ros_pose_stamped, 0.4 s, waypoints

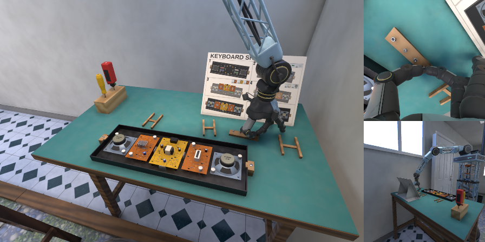R 716 -391 19, 0 -1 -100, 80 -60 1, 2, tips 0 -14 158, 30 116 164, 0 11 160, -30 116 164. Base. Camera 87 -413 523, 69 41 -60, 48 -88 -4
pose: {position: {x: 0.7160, y: -0.3915, z: 0.0193}, orientation: {x: 0.895, y: 0.447, z: 0.001, w: 0.003}}
gripper: {position: 0.0020}
thumb: {thumb_x: 0.0000, thumb_y: -0.0142, thumb_z: 0.1576}
index: {index_x: 0.0303, index_y: 0.1158, index_z: 0.1639}
middle: {middle_x: 0.0000, middle_y: 0.0112, middle_z: 0.1596}
ring: {ring_x: -0.0303, ring_y: 0.1158, ring_z: 0.1640}
base: {forward: 0.0000, left: 0.0000, turn_left: 0.000}

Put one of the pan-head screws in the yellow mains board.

pose: {position: {x: 0.7037, y: -0.3750, z: 0.0621}, orientation: {x: 0.894, y: 0.449, z: -0.001, w: 0.002}}
gripper: {position: 0.0000}
thumb: {thumb_x: 0.0000, thumb_y: -0.0127, thumb_z: 0.1570}
index: {index_x: 0.0303, index_y: 0.1155, index_z: 0.1642}
middle: {middle_x: 0.0000, middle_y: 0.0099, middle_z: 0.1591}
ring: {ring_x: -0.0303, ring_y: 0.1165, ring_z: 0.1635}
